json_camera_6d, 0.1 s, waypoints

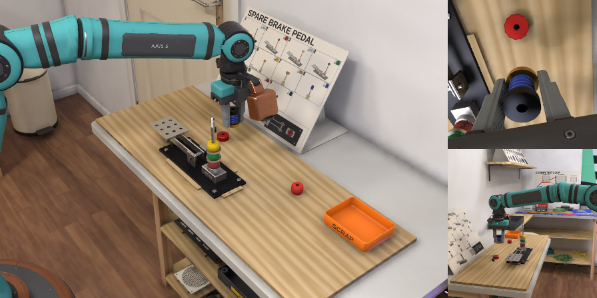R 25 -78 1488, 1 82 57, 81 -34 48, 35. Camera 887, -1 -82 -57
{"arm": {"position": [0.025, -0.078, 1.488], "rotation": [-0.586, -0.459, 0.668, 0.810, -0.338, 0.479], "gripper": 0.035}}

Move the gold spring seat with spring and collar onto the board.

{"arm": {"position": [0.026, -0.042, 1.517], "rotation": [-0.593, -0.454, 0.665, 0.805, -0.348, 0.480], "gripper": 0.025}}
